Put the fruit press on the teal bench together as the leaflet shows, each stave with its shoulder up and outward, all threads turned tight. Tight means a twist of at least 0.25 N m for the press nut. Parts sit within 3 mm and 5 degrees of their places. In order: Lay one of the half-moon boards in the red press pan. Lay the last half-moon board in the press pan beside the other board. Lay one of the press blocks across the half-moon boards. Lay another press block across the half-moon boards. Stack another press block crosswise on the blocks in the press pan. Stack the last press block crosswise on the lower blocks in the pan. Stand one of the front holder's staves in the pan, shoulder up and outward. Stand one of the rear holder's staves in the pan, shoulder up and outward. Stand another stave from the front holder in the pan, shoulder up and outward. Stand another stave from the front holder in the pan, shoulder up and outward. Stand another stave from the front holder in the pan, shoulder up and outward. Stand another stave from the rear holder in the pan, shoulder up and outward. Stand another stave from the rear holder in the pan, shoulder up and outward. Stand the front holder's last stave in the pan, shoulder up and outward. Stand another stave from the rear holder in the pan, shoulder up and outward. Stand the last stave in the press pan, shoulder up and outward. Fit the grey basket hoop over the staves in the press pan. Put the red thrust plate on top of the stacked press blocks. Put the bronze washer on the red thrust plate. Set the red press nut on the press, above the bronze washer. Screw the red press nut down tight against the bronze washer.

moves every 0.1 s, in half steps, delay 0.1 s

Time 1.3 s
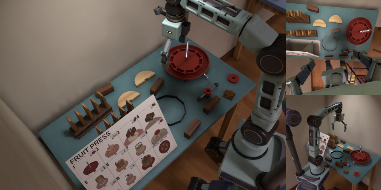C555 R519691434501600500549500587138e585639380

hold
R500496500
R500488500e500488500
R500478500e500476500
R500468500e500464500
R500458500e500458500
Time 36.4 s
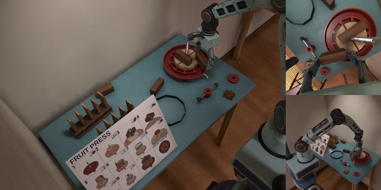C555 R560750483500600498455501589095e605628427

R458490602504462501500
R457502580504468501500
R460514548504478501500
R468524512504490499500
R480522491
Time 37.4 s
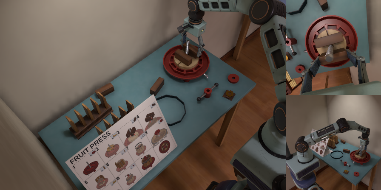C555 R548753502499600500431500573095e595648437

R488506492499500497500
R490510492499500497500
R497510497
R500508500
R500506500
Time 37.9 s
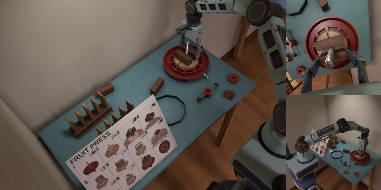C555 R546755501501600499431501573095e593649437

hold
hold
R500502500500500500515
hold
hold
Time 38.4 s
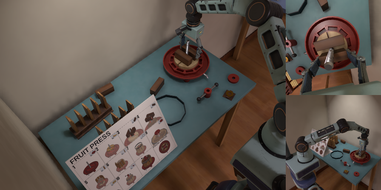C555 R546755501501600499431502573099e593650437

hold
hold
hold
R500490500
R500472500
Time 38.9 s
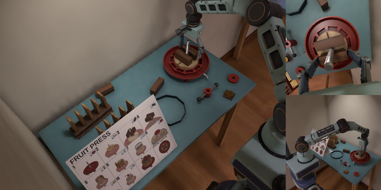C555 R546755501501600499431501573110e593650437

R500446500
R500422500
R500406500
R500404500
R502418501
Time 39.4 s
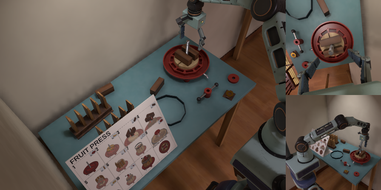C555 R546739501501600499431501573110e594642434

R500444500
R500468500
Re506500500
hold
hold
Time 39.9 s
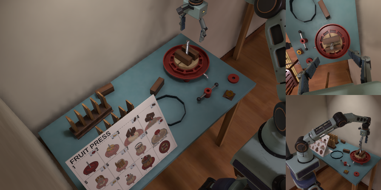C555 R546725501501600499431501573110e595636431

hold
B502502500
B506506500
B513513500
B520520500
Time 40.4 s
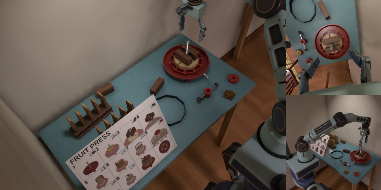C555 R545726501501600499431501573110e594637432

B525525501
B529530501
B532533500
B534535500
B534534500
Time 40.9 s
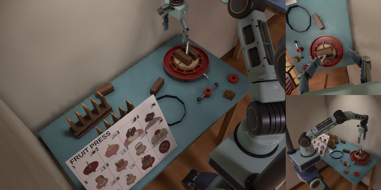C555 R523726502501600499431501573110e574637433

B532532500
B529529500
B525525500
B519519500
B513513500
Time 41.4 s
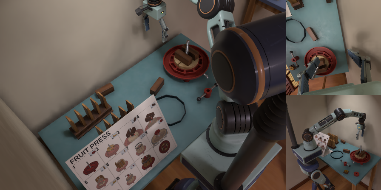C555 R500726503501600499431501573110e551637434

B506506501
hold
hold
hold
hold
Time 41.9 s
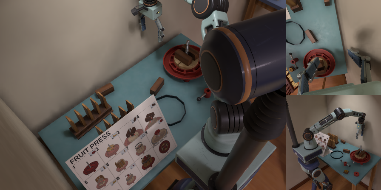C555 R497726504501600499431501573110e546637435

R502514484500514500500
R504532463500532500500
R508552441500550500500
R509566425500564500500
R511574415500572500500
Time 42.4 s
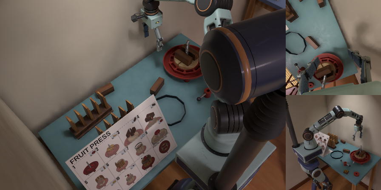C555 R498734494501600499454501589110e547632432

R510576410500576500500
R510578410500576500500
R511576415500574500500
R511574415498574499500
R510566423497568501500
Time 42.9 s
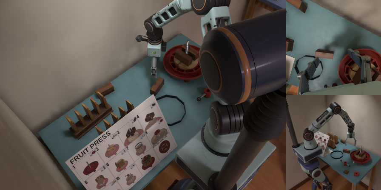C555 R501755471500600500522500598110e543624425

R509552439499552502500
R506534460500534500500
R503516480498518499500
hold
R500500500
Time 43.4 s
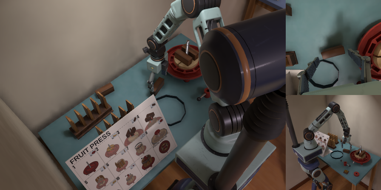C555 R502765459500600500555500583110e535623423

hold
R498504499
R495518502500498500500
R492534504500496500500
R492540504
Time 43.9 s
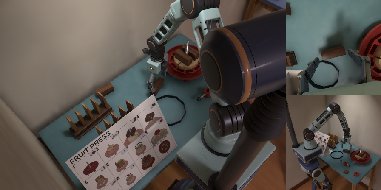C555 R502768460500600500554501584110e535624424

R497538501
R502522501503500499503
hold
R498500499
hold
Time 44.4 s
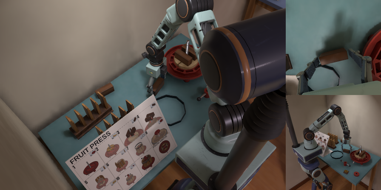C555 R501774460500600500553499585113e532629427

hold
hold
R500500500500500500460
R500500500500500500460
R500500500500500500460
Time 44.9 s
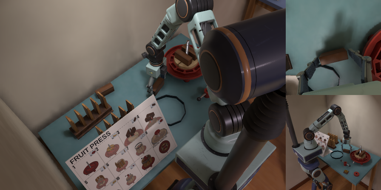C555 R501774460500600500553499585110e531629427

R500500500500500500460
R500500500500500500460
R500500500500500500490
R503488503500500500490
R509464512499502502490
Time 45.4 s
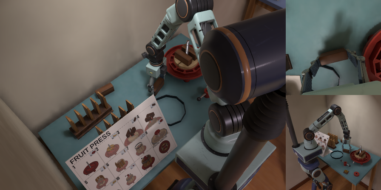C555 R501774460500600501553499585095e531629427

R519438530499506502500
R535420552500508500500
R548412570500510500500e563470490
R552410575500512500500
R553416578500512500500
